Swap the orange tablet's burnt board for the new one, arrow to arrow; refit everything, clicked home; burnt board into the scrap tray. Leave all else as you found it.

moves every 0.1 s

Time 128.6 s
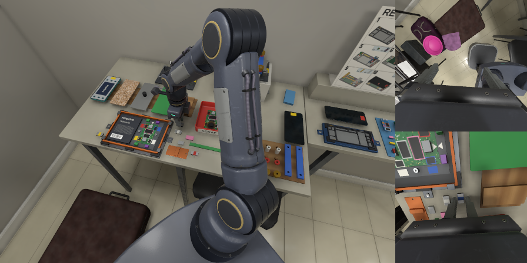C555 R483664374500600499526501597021e517548333 L373580236500600500581500558110e439532195 E464556

hold
R500499499
R500499499
hold
hold
R500499499
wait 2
R500500499
hold
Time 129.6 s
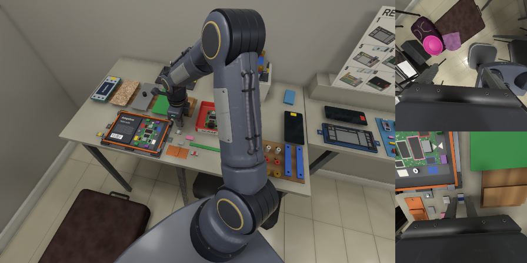C555 R483665374500600500526500597021e517548333 L373580236500600500581500558110e439532195 E464556

R500501499500501500500
R501504499500504500500
R501506499500504500500
R501506499
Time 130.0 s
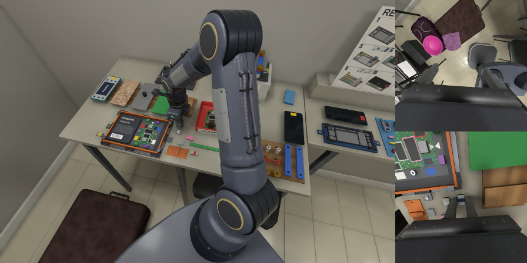C555 R483666374500600500529500596021e516549334 L373580236500600500581500558110e439532195 E464556

R500504499
R501502500
hold
R501500500501501500479
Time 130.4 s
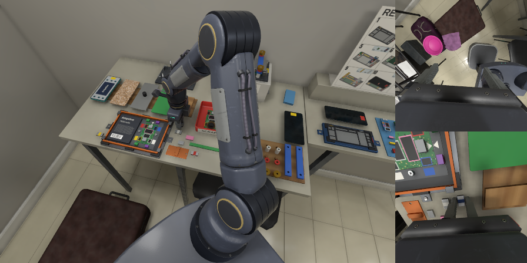C555 R483668374500600500530500596021e515550335 L373580236500600500581500558110e439532195 E464556

R500500499
R500499499500500500500
hold
hold
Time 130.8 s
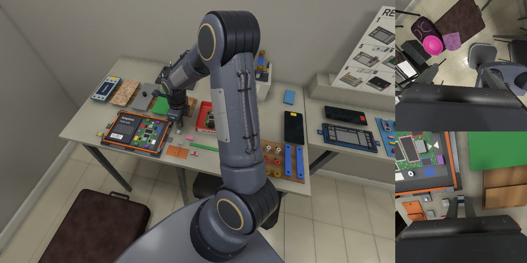C555 R483668374500600500530500595015e515549335 L373580236500600500581500558110e439532195 E464556

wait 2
R501496499
R500490499
R497480498
R492472497
